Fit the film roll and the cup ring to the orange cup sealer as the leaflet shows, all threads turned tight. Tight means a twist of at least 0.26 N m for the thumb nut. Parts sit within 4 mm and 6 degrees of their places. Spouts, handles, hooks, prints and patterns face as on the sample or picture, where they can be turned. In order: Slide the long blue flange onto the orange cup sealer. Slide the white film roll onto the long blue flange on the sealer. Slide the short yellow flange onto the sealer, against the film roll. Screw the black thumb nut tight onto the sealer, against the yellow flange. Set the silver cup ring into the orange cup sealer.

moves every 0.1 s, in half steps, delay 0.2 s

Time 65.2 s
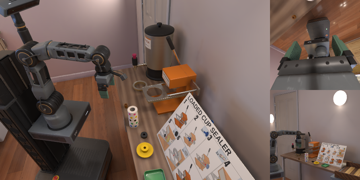C539 R457637417500600500482500402094e373587431

hold
R500498500
R500490500e500490500
R500478500e500478500
R500470500e500468500
R500462500e500462500
R500452500e500458500
R500448500e500458500
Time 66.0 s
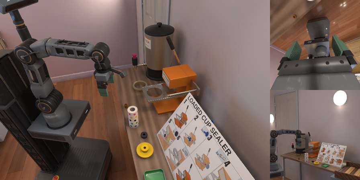C539 R457633417500600500482500402094e373583431

R500454500e500458500
R500456500e500458500
R500458500e500458500
R500460500e500458500
R500462500e500458500
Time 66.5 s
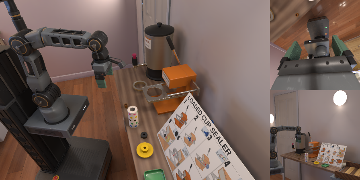C539 R457620417500600500482500402094e373571431

R500458500e500458500
R500460500e500458500
R500458500e500458500
R500458500e500458500
R500456500e500458500
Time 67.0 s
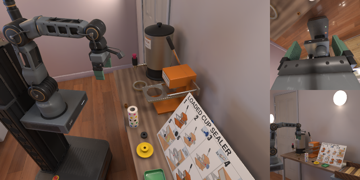C539 R457609417500600500482500402094e373560431

R500458500e500458500
R500458500e500458500
R500460500e500458500
R500460500e500458500
R500458500e500458500
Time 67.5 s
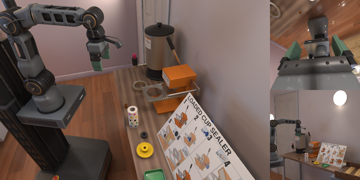C539 R457597417500600500482500402094e373548431

R500458500e500458500
R500458500e500458500
R500462498e500458500
R500470498e500458500
R500482500e500470500
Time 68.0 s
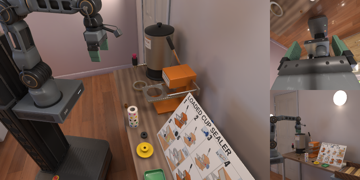C539 R457586417500600500482500402094e373537431

hold
hold
R500498500
hold
hold
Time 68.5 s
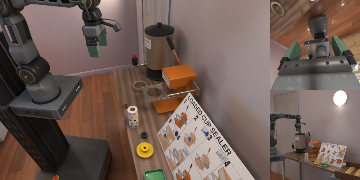C539 R457581417500600500482500402094e373531431

hold
B501500496
B504500489
B507500478
R502500498 B510500468
B512500459
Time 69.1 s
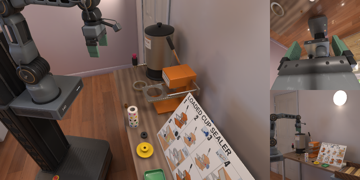C539 R457581416500600500481500402094e374531431

R500498498 B515499452
B518499444
R500500498 B520499438
B522499433
B523498427
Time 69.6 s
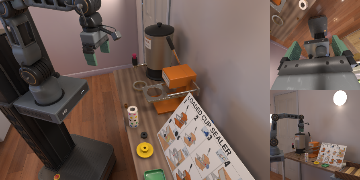C539 R460581397500600500465500406094e380531425

R500500498 B525498423
B526498421
B526498420
B526498418
B526498420
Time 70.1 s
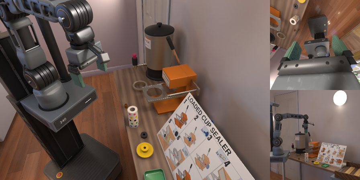C539 R457581365500600500441500419094e388531413

B525498422
B524498425
B523498429
B522498434
B519498441
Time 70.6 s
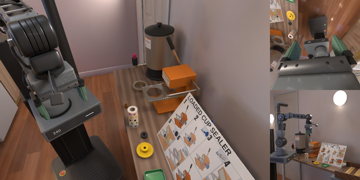C539 R445581332500600500420500441094e393531399

B517499448
B515499456
B512499463
B509499471
B506499480
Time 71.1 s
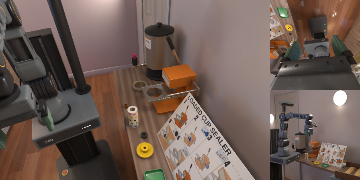C539 R430581311500600500409500459094e394531387

R502500502 B503499490
B503499500
B507499511
B514500523
R503500496 B521500536
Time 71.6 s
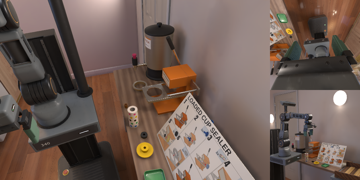C539 R425581306500600500406500465094e394531384

B527501548
R502500500 B533501558
R502500500 B539502567
B543503573
B546503579
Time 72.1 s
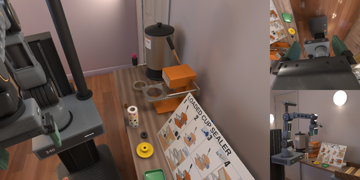C539 R442581300500600500411500454094e402531374

R502500502 B548504581
B550504583
B550505583
B549505580
B548504577
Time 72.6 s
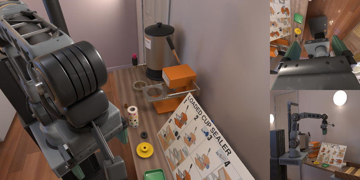C539 R481581298500600500428500431094e422531357

B545504569
B541504564
B536503557
B531503545
R498500498 B525502536
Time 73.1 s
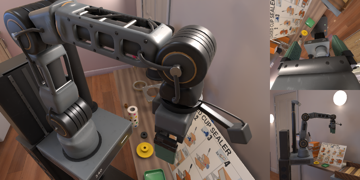C539 R519581307500600500450500413094e445531347

B518502525
B511501515
hold
hold
R498498500
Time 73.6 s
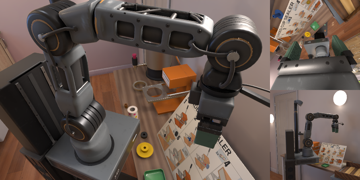C539 R536581314500600500461500408094e457531344

hold
hold
hold
R502500502 B500500500
R514506511500496500500
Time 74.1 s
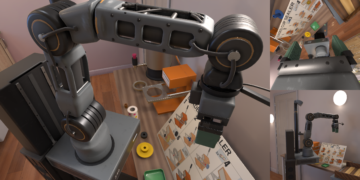C539 R536581313500600500462500408094e457531344

R530512525500492500500
R550520543504490501500
R566526557506492499500
R574532565510500500500
R577534571514508501500
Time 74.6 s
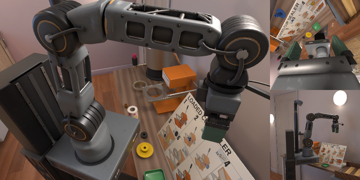C539 R542583319500600501466501406094e462532343

R577536573518514504500
R575538573520520504500
R573540570519522506500
R569544570519522508500
R561550568517522508500
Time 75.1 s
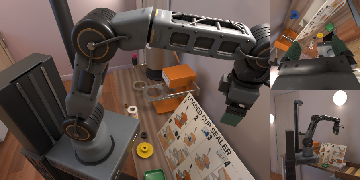C539 R562593337498599514458512410094e480537343

R550556566516524510460
R539566567516528512460
R533576566516530513460
R525580565513530515500
R518582561513530515465
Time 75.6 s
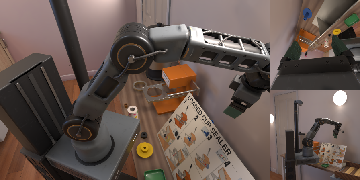C539 R578607356494595530438520424094e497546345

R512582558513532517500
R511580555511532517500
R507580553508532518500
R506580550508532518500
R506584550507530518500
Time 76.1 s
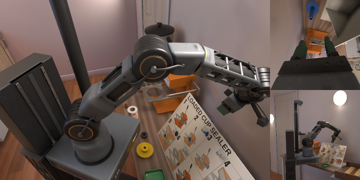C539 R583629373490590543417516447054e508556349

R506588548505526517500
R505590546503520515500
R504588540500514510500
R503570527499508506500
R501550513500504502500
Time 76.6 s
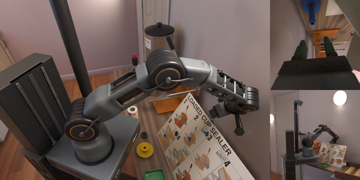C539 R584650385487586550405504469051e517569354

R499524504
hold
hold
hold
R500514500
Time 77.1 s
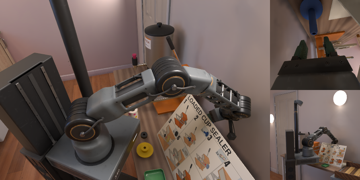C539 R585664390487585550403500475051e521576356

R500528500
R500546502
R501556504
R499556504
R499546504500502500481
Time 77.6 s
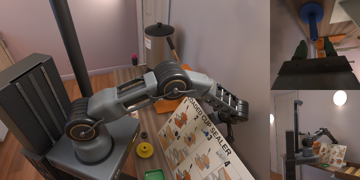C539 R585671390487585550403500475051e522579357

R499534504
R500524502
hold
R500502500
R500500500500500500480
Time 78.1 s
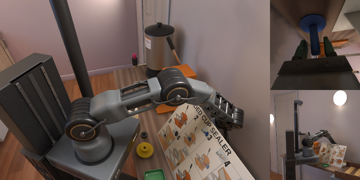C539 R585681391487585551403500475045e525587357

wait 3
R500500500500500500494
hold
hold
R500482500
R498458500500498498500
R494428501499494494500
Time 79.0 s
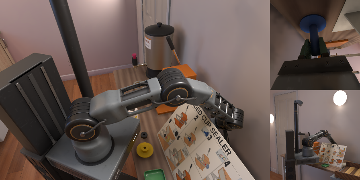C539 R585681391487585551403500475025e525587357

R489410504496490491500
R486406507491484484500
R486412507488480477500
R487418505487478475500
R487422505487478475500
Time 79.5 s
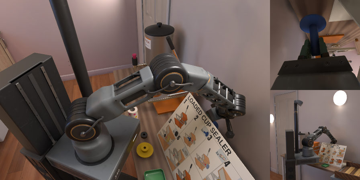C539 R583663392490588547405507468025e518572358

R487424505487478473500
R487426505487476473500
R489426504487476473500
R489426506489476473500
R489424506489478473500
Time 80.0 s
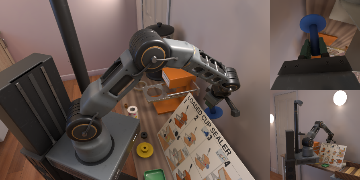C539 R579642394505594535418524447025e504554360

R489424506487478473500
R489426506487476473500
R488426508489476473500
R488424508489478473500
R486422507489478475500
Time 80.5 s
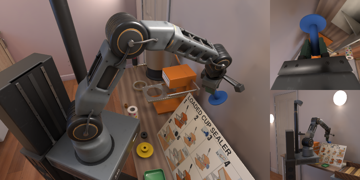C539 R576622395522594527440535428025e490542359

R484416509489480475500
R482414508492482480500
R484428507495488487500
R491448506497494493500
R495474505500496500500
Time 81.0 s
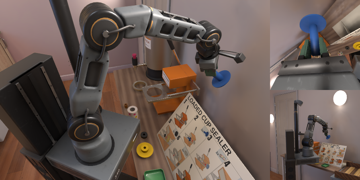C539 R572600398538589524464539415025e476535357

hold
hold
hold
hold
B494500496
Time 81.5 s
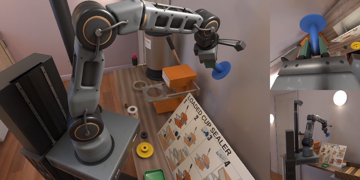C539 R570593399539589525468539413025e473534356

B484500490
B472500482
B462501477
R498498498500502498500 B453501470
B445502466
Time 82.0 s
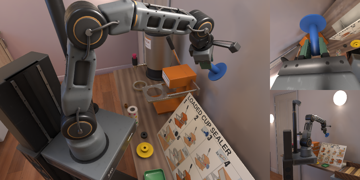C539 R564593397540589524465539415025e467535358

B439502463
B435502461
B434502460
B434503459
B437502460
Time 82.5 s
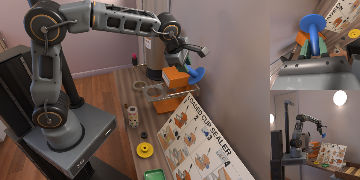C539 R540593393544588518453539421025e440534367

B441502465
B448502469
B456501472
B466501480
B477501486
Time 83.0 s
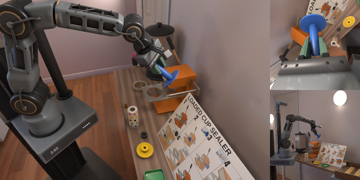C539 R516593392546588511443539428025e412534381

R502500500 B488500493
hold
hold
hold
hold
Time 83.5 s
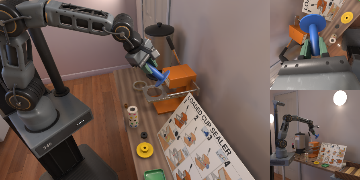C539 R510593393546588510440539430025e404534387

R498500502 B500500500
R495508513498496498500
R492516527496492497500
R489532534491488492500
R487548532487482485500
R488554528484480480500
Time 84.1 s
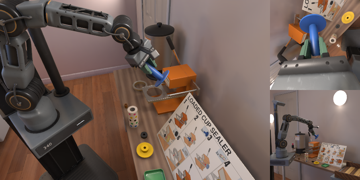C539 R509595396547588510443539428025e403534387

R491552523484480478500
R494550519484478478500
R496552518484476478500
R497554516484476476500
R497556514486476477500
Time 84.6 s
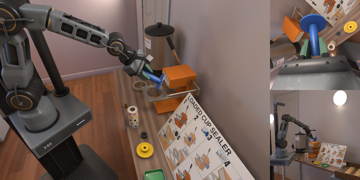C539 R507609403560580508464536414025e401534389

R499558514488476477500
R501558513490476478500
R501562513493474476500
R502564511495474476500
R506566509497476477500
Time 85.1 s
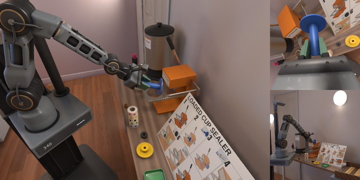C539 R507624407573567514492529405025e407536390

R510568510500478480500
R518568512503482484500
R526562512502488488500
R531544510501494494500
R531522508
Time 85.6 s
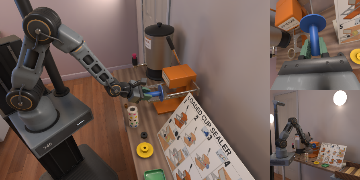C539 R509642411580552529518526405025e425545391

R520506504
hold
hold
hold
hold
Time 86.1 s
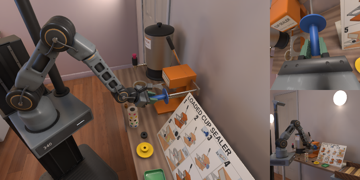C539 R515649412581550532521526406025e432551392

R508498502
R516498503
R518500504
R516500503
R514498503
R512498502
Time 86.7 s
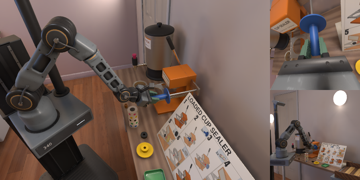C539 R518649413581550532521526406025e433552392

R510500502
R506500501
hold
hold
R500498500
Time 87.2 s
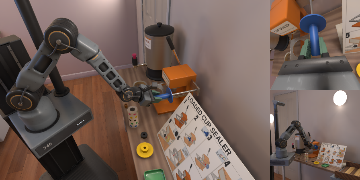C539 R521649414581550532521526406025e434553393

hold
R500500500500498500500
hold
R508498502500500500500
R523498505
R545500509
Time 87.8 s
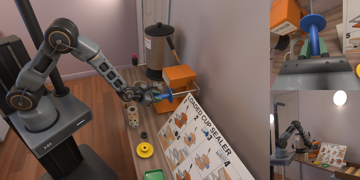C539 R521649414580550532522526406025e435553392

R567500514
R580500519
R584498519
R582498519
R576498518
